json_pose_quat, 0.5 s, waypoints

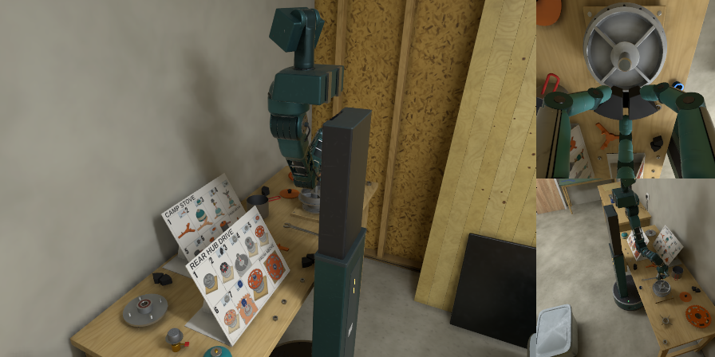R 182 -486 205, 0 0 -100, -85 52 0, 43, tips 0 -29 151, 26 15 151, -27 16 151. Base. Camera -440 1099 996, 44 -80 -42, -88 -47 -2
{"arm": {"position": [0.182, -0.486, 0.205], "rotation": [0.002, 0.490, -0.872, 0.001], "gripper": 0.043, "thumb": [0.000, -0.029, 0.151], "index": [0.026, 0.015, 0.151], "middle": [-0.027, 0.016, 0.151]}, "base": [0.000, 0.000, 0.000]}

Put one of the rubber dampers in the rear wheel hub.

{"arm": {"position": [0.182, -0.487, 0.181], "rotation": [-0.002, 0.494, -0.870, -0.002], "gripper": 0.029, "thumb": [-0.001, -0.001, 0.138], "index": [-0.011, 0.000, 0.130], "middle": [0.011, -0.006, 0.125]}, "base": [0.000, 0.000, 0.001]}
